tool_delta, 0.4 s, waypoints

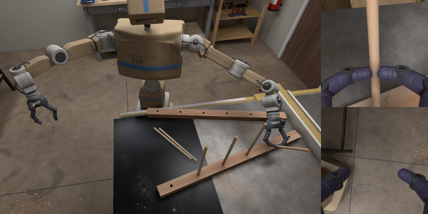R -619 841 661, 14 96 -26, -97 9 -21, 65, tips 0 -41 146, 0 41 147. L 560 893 508, 5 57 -82, -100 0 -6, 4, tips 0 11 129, 0 -10 130. Base. Camera 987, -1 75 66, 100 2 0

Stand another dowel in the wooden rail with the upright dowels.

R500500500500500500501t500500500i500500500 L499500501500502500496t500484490i500527477 B500500500
